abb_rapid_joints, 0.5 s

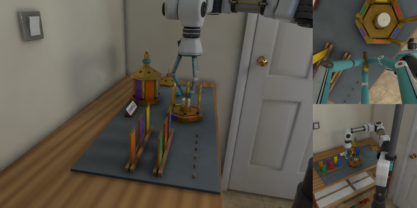R joints 105 72 -108 107 -87 84 72, 446 -336 150, 1 1 -100, -79 61 0, 7, tips 0 -8 199, 9 5 199, -9 6 199. Torso joints 421. Base. Camera 915 326 441, -42 -82 -38, -89 45 2
MoveAbsJ [104.5,72.2,-107.7,107.1,-87.5,84.0,71.8], vmax, fine, tool0;
g_MoveTo 6.7;
Set_thumb [0.0,-8.1,198.9];
Set_index [9.2,5.3,199.3];
Set_middle [-9.0,5.5,199.4];
Set_torso [421.0];
Set_base [0.0,0.0,0.0];

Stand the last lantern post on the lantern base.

MoveAbsJ [103.8,79.2,-107.5,108.3,-89.3,84.8,66.4], vmax, fine, tool0;
g_MoveTo 0.0;
Set_thumb [0.0,1.8,195.1];
Set_index [-4.6,-2.3,193.3];
Set_middle [4.6,-2.2,193.4];
Set_base [-0.1,0.0,0.0];
